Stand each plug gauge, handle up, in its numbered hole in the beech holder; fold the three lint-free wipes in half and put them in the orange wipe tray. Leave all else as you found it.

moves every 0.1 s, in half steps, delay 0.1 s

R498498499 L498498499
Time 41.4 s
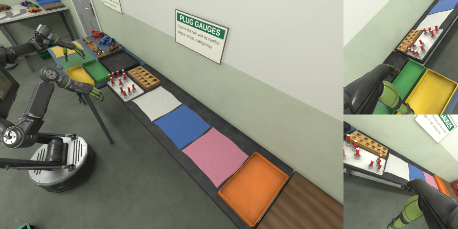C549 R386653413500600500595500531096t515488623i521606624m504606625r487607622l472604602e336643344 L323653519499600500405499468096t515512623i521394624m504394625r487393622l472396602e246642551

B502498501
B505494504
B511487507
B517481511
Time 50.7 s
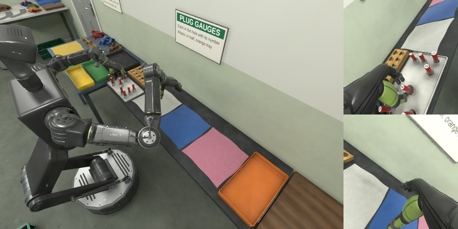C549 R494653424500600500577500564096t515488623i521606624m504606625r487607622l472604602e474643341 L401679493499600500401499483029t515476624i523431626m506431626r490459566l479461560e305650497

L501508498
L499510498m500499500
L498508499
L498506499r501500500l501500500
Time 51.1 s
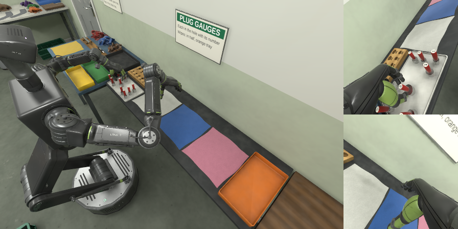C549 R494653424500600500577500564096t515488623i521606624m504606625r487607622l472604602e474643341 L401681493499600500401499483028t515475624i523431626m506432625r490460566l478461559e304650496

L501504498
hold
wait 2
Lt500495500i500506500m500505500
hold
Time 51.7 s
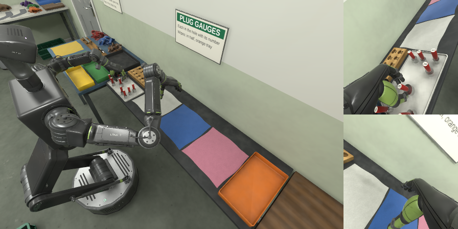C549 R494653424500600500577500564096t515488623i521606624m504606625r487607622l472604602e474643341 L402682493499600500401499483028t515475624i523431626m506432625r491460566l479461559e304651496

Li500506500m500505500
Lt500496500i500506500m500505500
Lt500496500i500506500m500505500
Lt500496500i500507499m500505500
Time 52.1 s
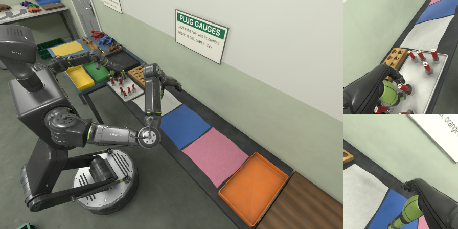C549 R494653424500600500577500564096t515488623i521606624m504606625r487607622l472604602e474643341 L402682493499600500401499483017t515470624i524438626m506438625r491460566l479461559e304651496

Lt500496500i500507499m500505500
Lt500496500i500505500m500501500
Lt500495498i499502499m500502498
Lt501487496i498505498m499506497r499500497l500500498
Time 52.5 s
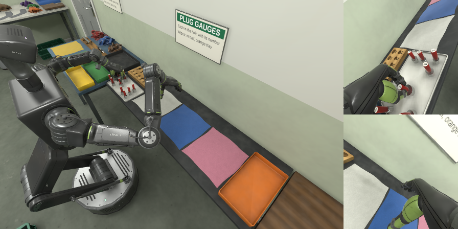C549 R494653424500600500577500564096t515488623i521606624m504606625r487607622l472604602e474643341 L402682493499600500401499483009t515467625i524445626m506442626r491460566l479461559e304651496

Lt502482493i498507496m499509495
Lt502486495i499506497m500507497l501500497
Lt501486495i499508497m500508497r500500497
Ll501499497
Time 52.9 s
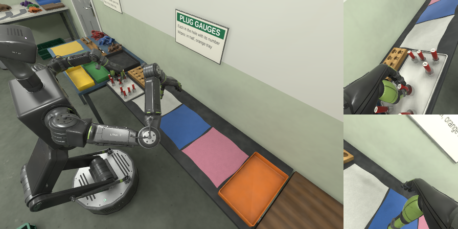C549 R494653424500600500577500564096t515488623i521606624m504606625r487607622l472604602e474643341 L402682493499600500401499483006t516464624i524445625m506442625r490460563l479461557e304651496

Lr500500497
Lt501485495r500500497l500500498
Ll500500498
L498494499t501484494m499509496r500499497l500500498
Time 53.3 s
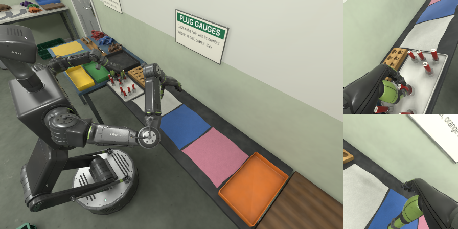C549 R494653424500600500577500564096t515488623i521606624m504606625r487607622l472604602e474643341 L402682493499600500401499483005t516465624i524446625m506442625r490460560l479460554e304651496

L498490499l500499498
L499478498t501483494i498507497r500499498
L499466498i498508497m500510495r500499498l500499499
L499454498t501482494i497509497m500511495l500499499
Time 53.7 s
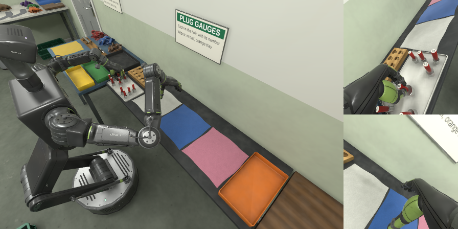C549 R494653424500600500577500564096t515488623i521606624m504606625r487607622l472604602e474643341 L401680494499600500401499483005t516464624i524446625m505442625r490459557l479460552e304650497

L501444496t501482493r500499499
L501436496r499498499
L502430499i498509496
L516434500
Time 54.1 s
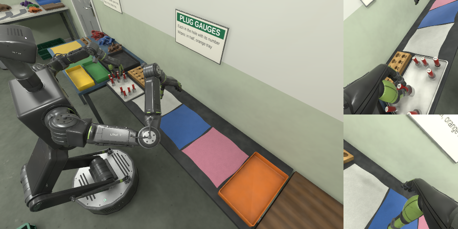C549 R494653424500600500577500564096t515488623i521606624m504606625r487607622l472604602e474643341 L402669493499600500401499483004t515464624i523446625m505442625r490458556l478459551e307647498

L540446504
L560464507
L570482510
L572494508
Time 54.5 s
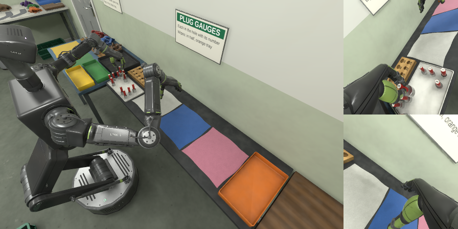C549 R494653424500600500577500564096t515488623i521606624m504606625r487607622l472604602e474643341 L410658495499600500401499483004t515463624i524447625m505442625r489457556l478458551e321646501

L572496510
L574496511
L574498509
L574498509m500512494
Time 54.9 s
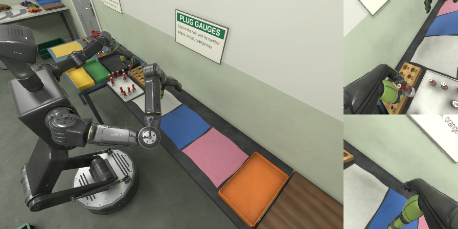C549 R494653424500600500577500564096t515488623i521606624m504606625r487607622l472604602e474643341 L427658497499600499401499483004t515463624i524447625m505442625r489457556l478458551e338646500

L574496511
L574496511
L574496511
L574496511
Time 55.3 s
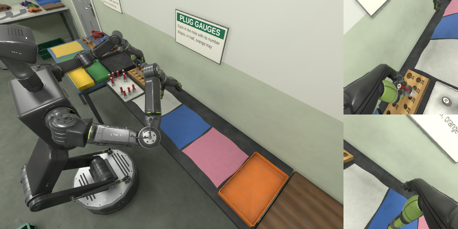C549 R495653424500600500577500564096t515488623i521606624m504606625r487607622l472604602e474643341 L443658500498600500401498483004t515463624i524447625m505442625r489457556l478458551e353644497

L574498511
L568508509
L556524508
L537540508
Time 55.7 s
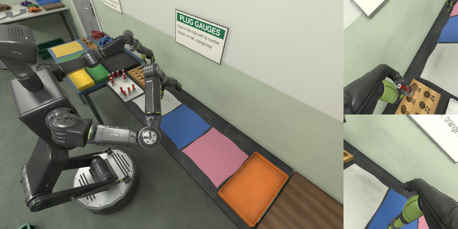C549 R495653424500600500577500564096t515488623i521606624m504606625r487607622l472604602e474643341 L460659502498600500401498483004t515463624i524447625m505442625r489457556l478458551e367639491

L517550505
L504550501
L498542501
L496530501e492514500
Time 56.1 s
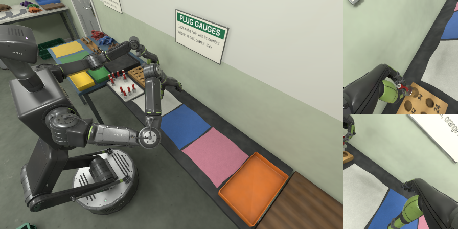C549 R495653424500600500577500564096t515488623i521606624m504606625r487607622l472604602e474643341 L466670503498600500401498483004t515463624i524447625m505442625r489457556l478458551e371643488

L498518499e496504501
L499508498
L496502499
hold
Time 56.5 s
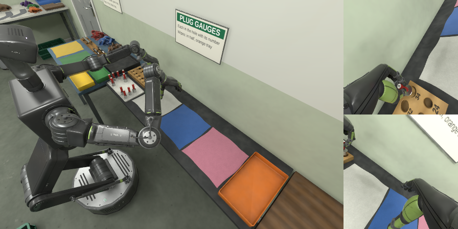C549 R495653424500600500577500564096t515488623i521606624m504606625r487607622l472604602e474643341 L466675503499600500401499483004t515463624i524447625m505442625r489457556l478458551e370645488

hold
hold
hold
hold
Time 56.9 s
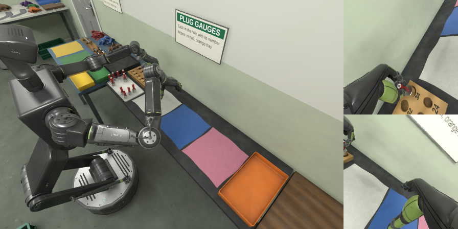C549 R495653424500600500577500564096t515488623i521606624m504606625r487607622l472604602e474643341 L465675503499600500401499483004t515463624i524447625m505442625r489457556l478458551e369645488

hold
Lt500482493m501513493
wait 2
L496496499501500498500m499512494
L496496499502500494500
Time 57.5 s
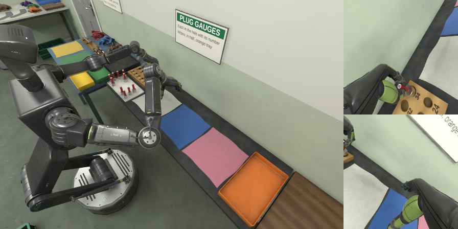C549 R495653424500600500577500564096t515488623i521606624m504606625r487607622l472604602e474643341 L465675503499600500401499483005t515464624i524447625m508442625r489457556l478458551e369645488

L494498498502500492500
L494500498502500492500
hold
L498500499
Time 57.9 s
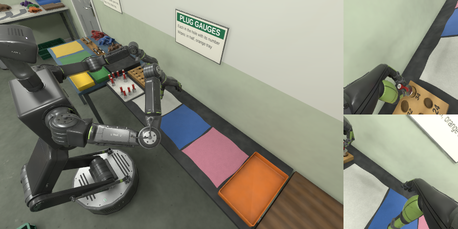C549 R495653424500600500577500564096t515488623i521606624m504606625r487607622l472604602e474643341 L465676503504600502401504483005t515464624i524447625m507442625r489457556l478458551e366647489

L498500499
L499502498
L499502498
L498504499
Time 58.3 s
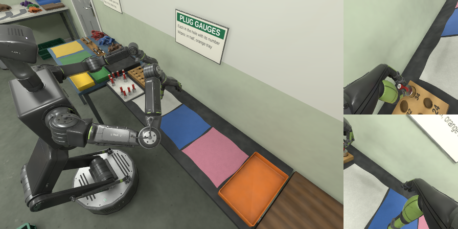C549 R495653424500600500577500564096t515488623i521606624m504606625r487607622l472604602e474643341 L465677503504600501402504483005t515464624i524447625m507442625r489457556l478458551e366648489

L498504499t502482493m498513493
R498498499 L496504499
L496506499
L498506499
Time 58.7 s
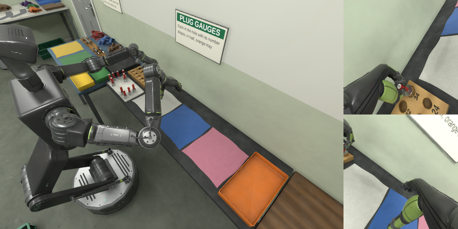C549 R495653424500600500577500564096t515488623i521606624m504606625r487607622l472604602e474643341 L465678503504600501401504483004t515464624i524447625m506442625r489457556l478458551e366649489

L498506499
L498506499
L498504499
L498502499
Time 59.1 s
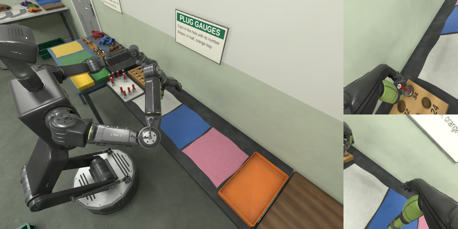C549 R495653424500600500577500564096t515488623i521606624m504606625r487607622l472604602e474643341 L465680503504600501402504483004t515464624i524447625m506442625r489457556l478458551e366650489

L496502499
L496504499
L498502499
L498504499
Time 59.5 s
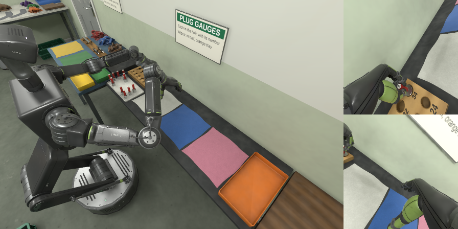C549 R495653424500600500577500564096t515488623i521606624m504606625r487607622l472604602e474643341 L465682503504600501402504483004t515464624i524447625m506442625r489457556l478458551e366651489

hold
L498496499
hold
hold
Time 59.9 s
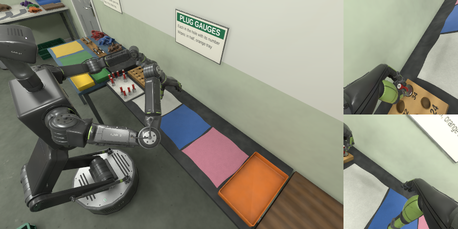C549 R495653424500600500577500564096t515488623i521606624m504606625r487607622l472604602e474643341 L465682503504600502402504483004t515464624i524447625m506442625r489457556l478458551e366651489

L496498499
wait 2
Lt502483494i498507497m500512494
Lt501492498i499503499m500505498
Lt500501500i500499500m500499500
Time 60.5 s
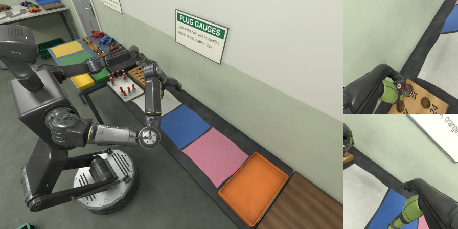C549 R495653424500600500577500564096t515488623i521606624m504606625r487607622l472604602e474643341 L465682503504600502402504483005t515464624i524447625m507442625r489457556l478458551e366651489

Lt500502500i500497500m499498500
Lt500504500i500496500m500496500
Lt500510500i501486500m500491499r500501502l500501501
Li500485500m500490500r500502506l501502505
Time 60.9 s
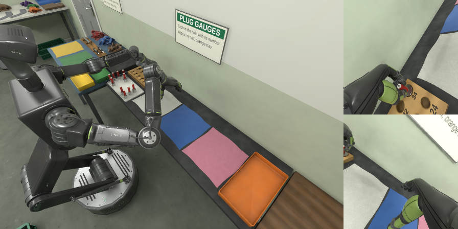C549 R495653424500600500577500564096t515488623i521606624m504606625r487607622l472604602e474643341 L465682503504600501401504483012t515467624i524443625m506438625r489457556l478458551e366651489

Lt500505500i499489500m500495500r500501504l500501504
Li499497500r501503504l501501503
Li500501500r501502504l500500502
Li500502500
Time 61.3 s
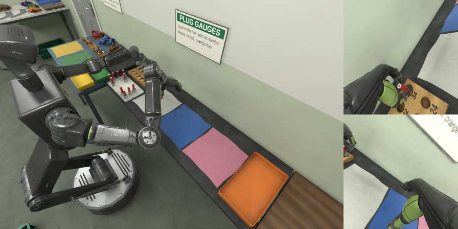C549 R495653424500600500577500564096t515488623i521606624m504606625r487607622l472604602e474643341 L465682503504600501402504483028t515474624i524431625m506431625r490460561l478460555e366651489

Lr500500502l500500502
Lr499499503l501501503
hold
L498492499l500500502
L498484499l500500501
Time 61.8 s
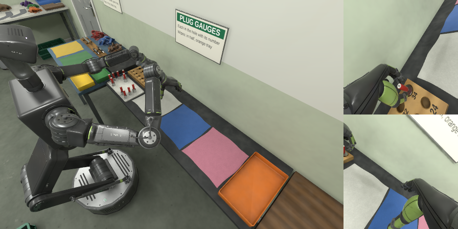C549 R495653424500600500577500564096t515488623i521606624m504606625r487607622l472604602e474643341 L465682503504600501402504483027t515474624i524432625m506432625r490460566l479461559e366651489

L498470499
L496456499
L486448498
L471446501
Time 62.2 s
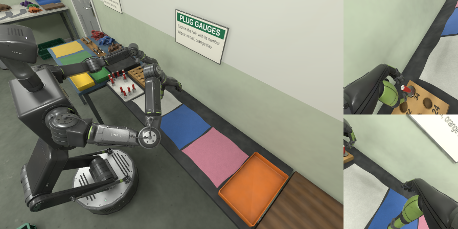C549 R495653424500600500577500564096t515488623i521606624m504606625r487607622l472604602e474643341 L465676503504600502402504483027t515474624i524432625m506432625r490460566l478461560e366648489

L451460504
L433484505499500502500
L422498507
L422498507499500504500
